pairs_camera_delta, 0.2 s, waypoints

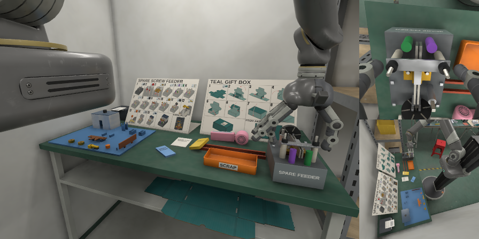R 342 59 531, 1 96 27, -94 -9 33, 109, tips 0 -67 176, 30 116 164, 0 65 178, -30 115 165. Base. Camera 1130, -1 -96 -27

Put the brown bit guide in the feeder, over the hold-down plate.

position x=+0 y=-10 z=-2 rotation rx=+0.2 ry=+0.0 rz=-0.2 grip=+1 thumb thumb_x=+0 thumb_y=-1 thumb_z=+0 index index_x=+0 index_y=+7 index_z=-7 middle middle_x=+0 middle_y=+1 middle_z=+0 ring ring_x=+0 ring_y=+9 ring_z=-7 | base forward=+0 left=+0 turn_left=+0.0
